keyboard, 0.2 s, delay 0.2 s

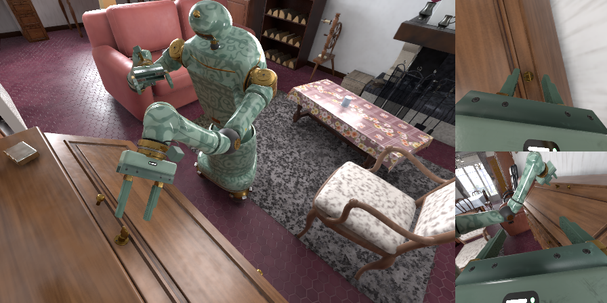R -250 407 743, 45 14 -88, -89 2 -45, 110. L -170 413 224, -18 55 -82, -80 -57 -20, 46. Camera 1406, 4 70 71, 100 -6 0

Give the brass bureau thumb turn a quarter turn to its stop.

L> a9 f13 s6 x18
